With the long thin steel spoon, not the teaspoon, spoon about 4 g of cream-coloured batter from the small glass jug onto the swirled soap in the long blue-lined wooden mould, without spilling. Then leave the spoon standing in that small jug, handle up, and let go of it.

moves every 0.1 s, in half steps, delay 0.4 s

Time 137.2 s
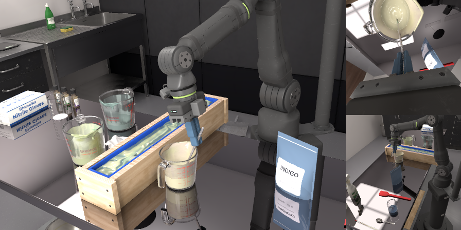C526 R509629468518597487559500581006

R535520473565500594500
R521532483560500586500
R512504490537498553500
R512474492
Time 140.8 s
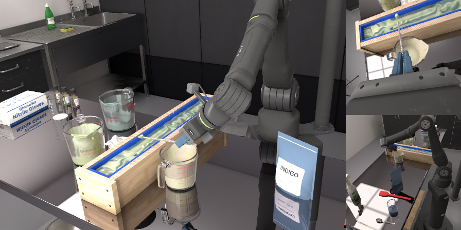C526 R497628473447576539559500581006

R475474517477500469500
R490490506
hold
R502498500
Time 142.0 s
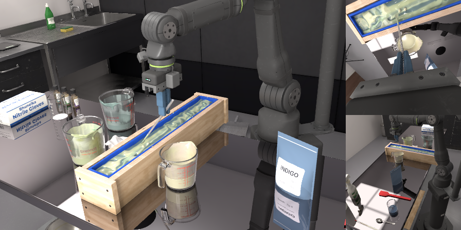C526 R490609478497600502559501581006

R534556485487500482500
R500572504485500478500
R486574510485500482500
R488564508488500488500
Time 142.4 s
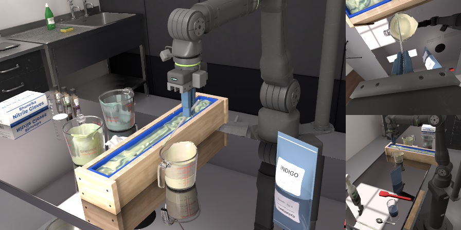C526 R507608468498600501559500580006

R494548506494500492500
R496532504496500494500
R498516502
R500510500504500504500
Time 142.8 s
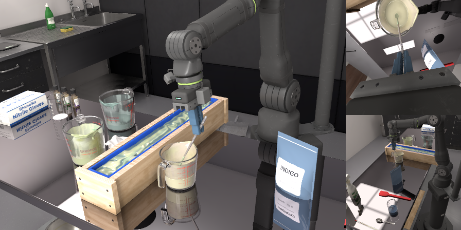C526 R510621467512599491559500581006

R510522490527500533500
R521532481550500563500
R537522467562500584500
R545512463565500592500
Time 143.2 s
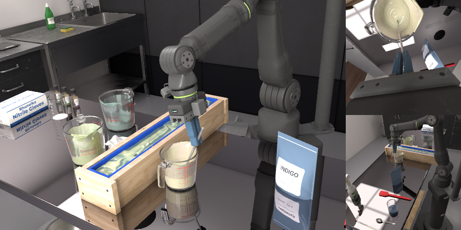C526 R509629468516598487559501581006

R537522473565498592500
R520532485558498584500
R512504490537498553500
R510472492
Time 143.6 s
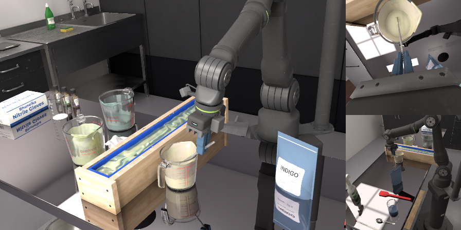C526 R513633465478596518560499580006

R506470498502500504500
hold
hold
hold
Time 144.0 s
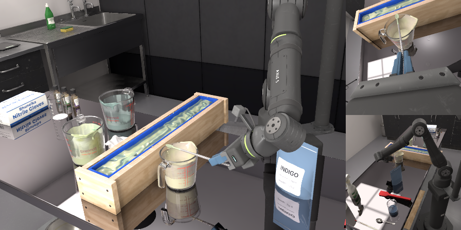C526 R519637461433556549559500581006

hold
hold
hold
hold
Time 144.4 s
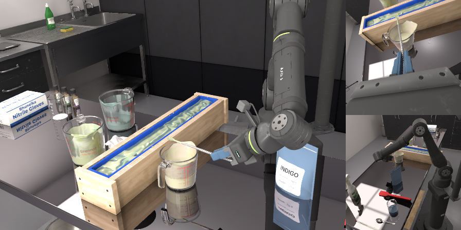C526 R520633460432554549559500581006

hold
hold
hold
hold
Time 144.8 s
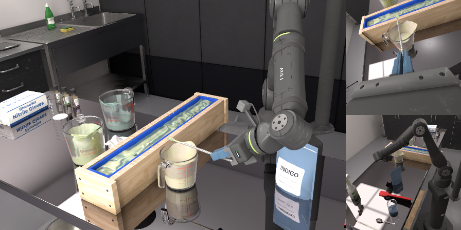C526 R520633460432554549559500581006

hold
hold
hold
hold
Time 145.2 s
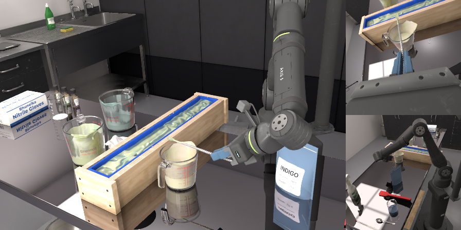C526 R520633460432554549559500581006

hold
hold
R500490500492500492500
R502478498487500482500
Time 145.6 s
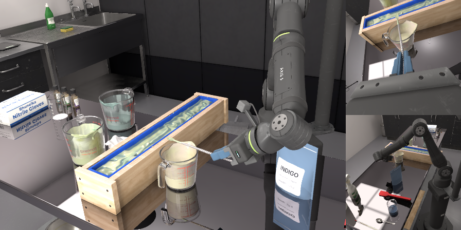C526 R520633460432554549559500581006

R500464500477500467500
R498456502469500457500
R492448506463500451500
R488452508463500449500
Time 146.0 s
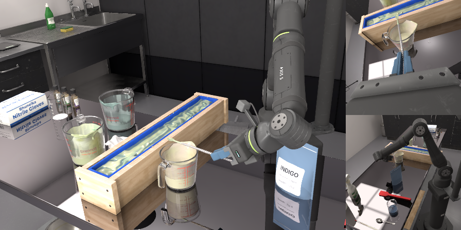C526 R520633460433557548559501581006

R480458515461500447500
R473470519461500447500
R469492521461500449500
R467508523463500451500
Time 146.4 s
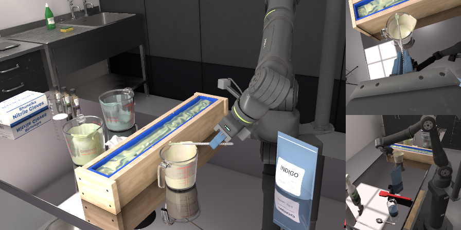C526 R520624461454582534559500581006

R473530519469500459500
R480548513479500469500
R488550510487500482500
R494538506492502492500
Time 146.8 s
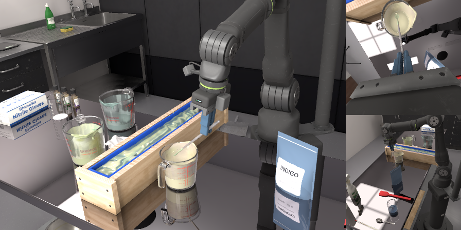C526 R514618464490599507559500581006

R500520504
R500510498504500504500
R510520490527500533500
R523528481550500563500
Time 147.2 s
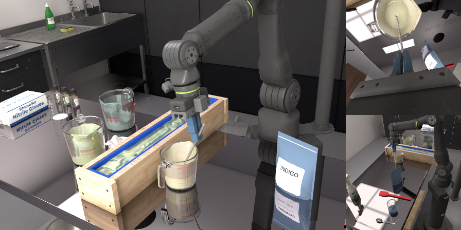C526 R510626468514598490559500581006

R539520467564498584500
R545510463565498590500
R537524471565498592500
R518534487560500586500
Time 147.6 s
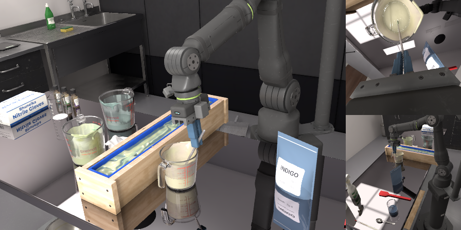C526 R510631467506600496560500580006

R512506490538500555500
R510472494
R506470500
R504490500500500500500
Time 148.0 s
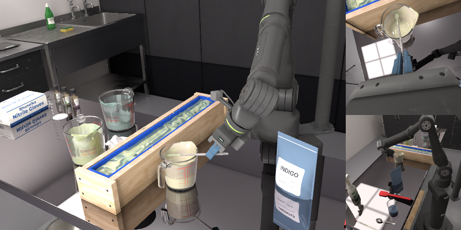C526 R518635462448576539559499581006

hold
hold
hold
hold
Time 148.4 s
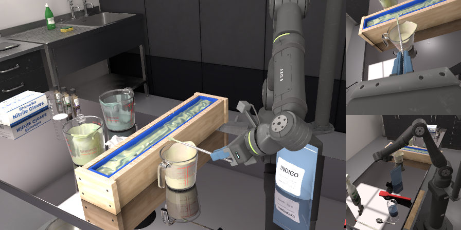C526 R520633460432554550559500581006

hold
hold
hold
hold
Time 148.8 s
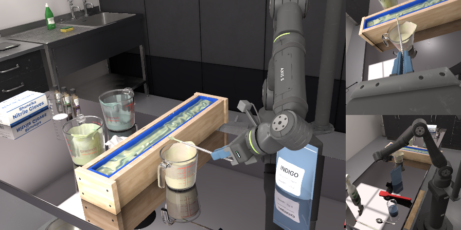C526 R520633460432553550559500581006

hold
hold
hold
hold
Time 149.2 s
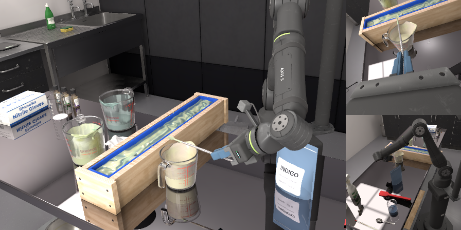C526 R520633460432553550559500581006

hold
hold
R500490498494500492500
R502480496487500482500
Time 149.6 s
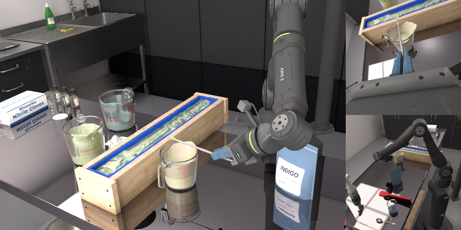C526 R520633460432553550559500581006

R500466500475500469500
R498458502469500459500
R492450506463500451500
R486452510461500447500
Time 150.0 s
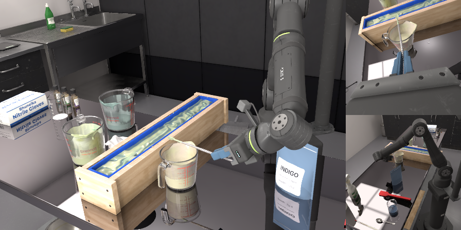C526 R520632460433556549559500581006

R480458515461500447500
R473470519461500447500
R469490521461500447500
R467508523461500449500
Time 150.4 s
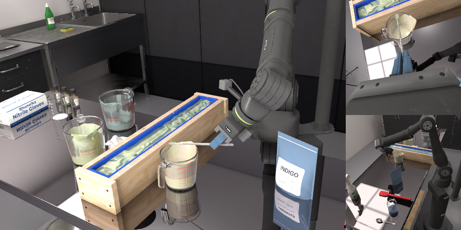C526 R520624460453581534559500581006

R473530519469500459500
R480546515477500471500
R488548510487500482500
R492538506492500490500
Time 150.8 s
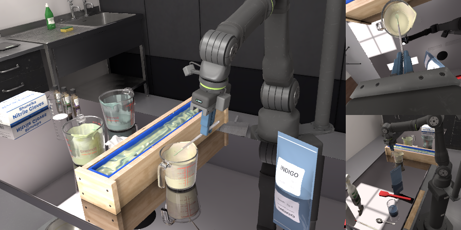C526 R514618464490599508559500581006

R498522502
R502512500504500506500
R510522490527500533500
R523532481550500563500
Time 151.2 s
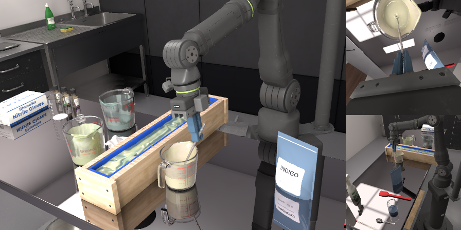C526 R510626468514598489559500581006

R537522467562500584500
R545510463565500590500
R537524471567500594500
R520534487560498586500
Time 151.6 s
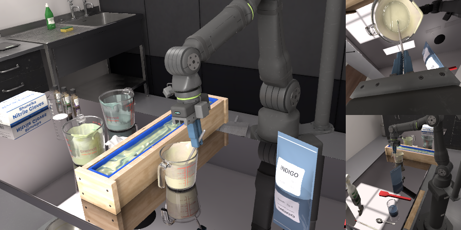C526 R510631467506600496559499581006

R514506490538498555500
R510470492511498520500
R506470496
R504490500500500500500
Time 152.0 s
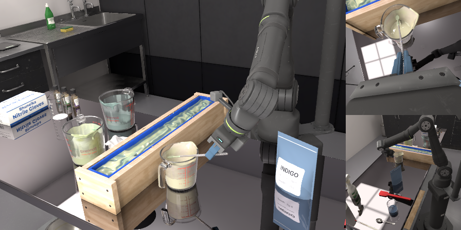C526 R518635462448575540560499580006

hold
R500500500
hold
hold
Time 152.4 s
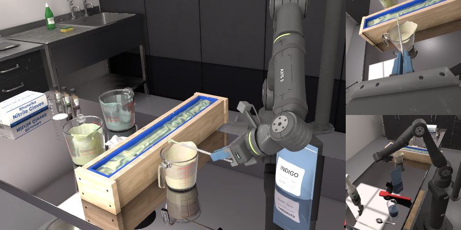C526 R520633460431553550559500581006

hold
hold
hold
hold
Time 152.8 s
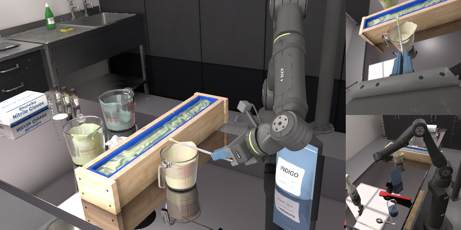C526 R520633460432553550559500581006

hold
hold
R496494502
R488490504
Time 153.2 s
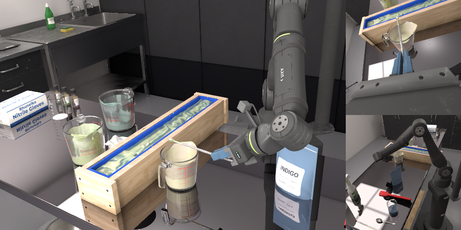C526 R520633460432553550559500581006

R474494509
R462500517
R445506526502500502500
R435508530502500504500
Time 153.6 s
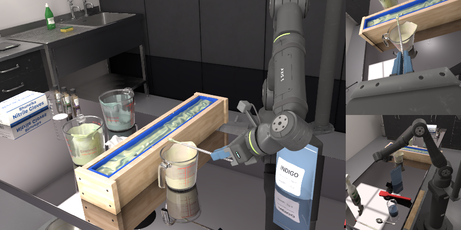C526 R520633460432553550559500581006

R431510530502500504500
R435508528500500500500
R449488523488500486500
R465464519475500467500
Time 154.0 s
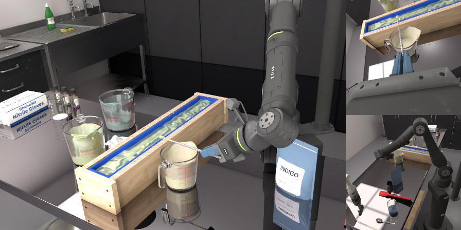C526 R512633464432553550559500581006

R476448515465500453500
R478446513461500447500
R473444517460500445500
R469446521458500445500
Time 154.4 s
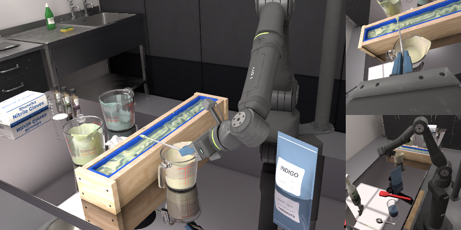C526 R498633470433556549559500580006

R463450527458500445500
R463458527463498451500
R475476517477498471500
R492492506492500490500
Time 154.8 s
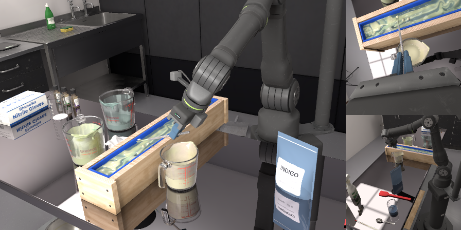C526 R493622473461587529559500580006

hold
R500498498
R504486498
R510474496
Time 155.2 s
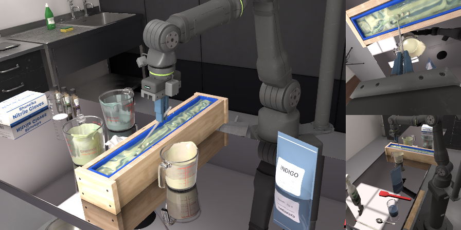C526 R486613478493600505559501581006

R532468485
R557472472
R579484460
R591496457500500498500
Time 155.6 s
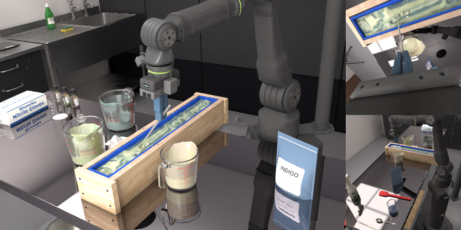C526 R486612478493600504559500581006

R589512459498500494500
R573528468492500490500
R534554487486500484500
R502574502485500478500
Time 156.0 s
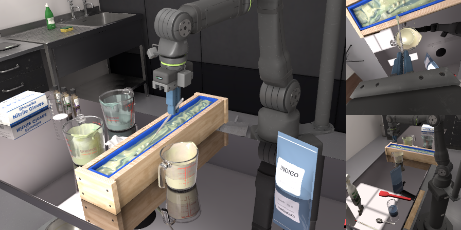C526 R497606473493600505559501581006

R486576510487500480500
R490564508488500486500
R494548506492500490500
R496534504494500494500
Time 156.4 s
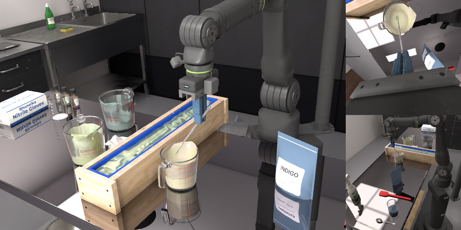C526 R512613466500600500559500581006

R498516502
R500508500504500506500
R510520490527500533500
R523530479550500563500
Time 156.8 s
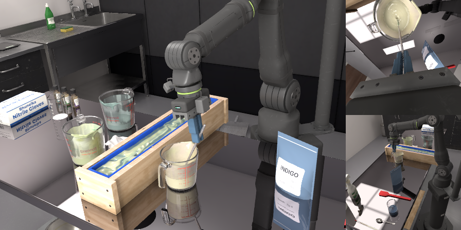C526 R510627468512599492559500581006

R537520467562500582500
R545510463565500592500
R535522473563498592500
R520534485560498584500
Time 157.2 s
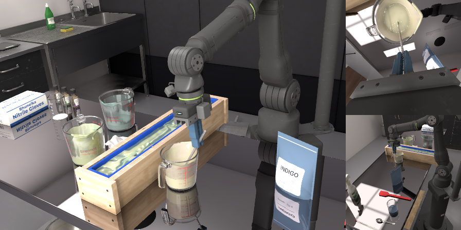C526 R511631467503600499559499581006

R512506492537500553500
R510472494
R506470500
R502488500
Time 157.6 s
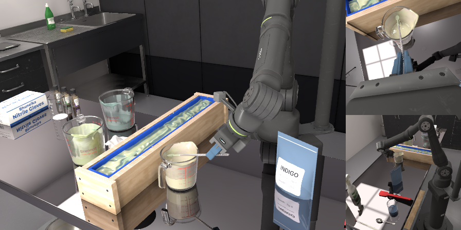C526 R518635461445572541559499581006

hold
hold
hold
hold
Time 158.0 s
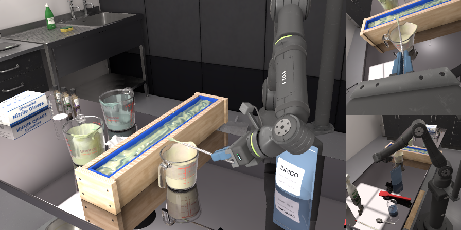C526 R520633460430551551559500581006

hold
hold
hold
hold
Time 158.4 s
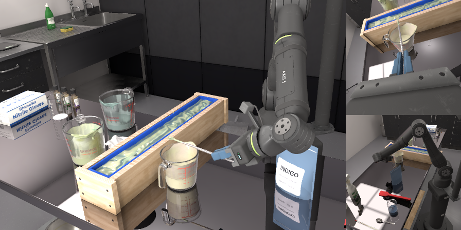C526 R520633460430551551559500581006

hold
hold
hold
hold
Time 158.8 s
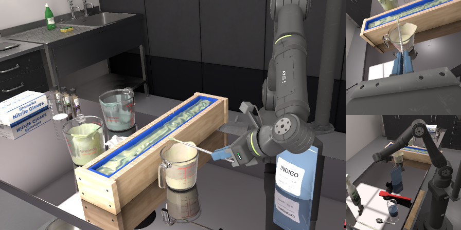C526 R520633460430551551559500581006

hold
hold
R494500502
R486502506
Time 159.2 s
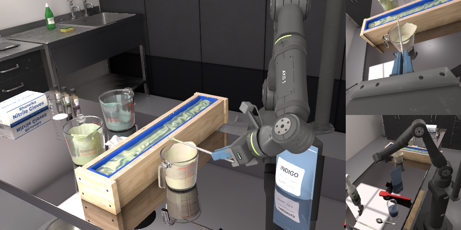C526 R520633460430551551559500581006

R472502511
R460502517
R445504522
R433504526
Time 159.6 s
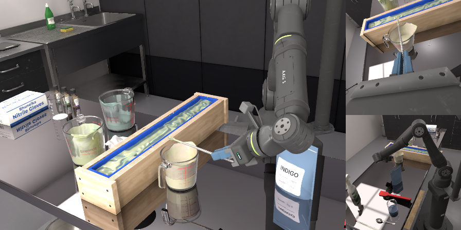C526 R520633460430551551559500581006

R427506528
R433504526498498498500
R449484521488498484500
R464462517475500465500
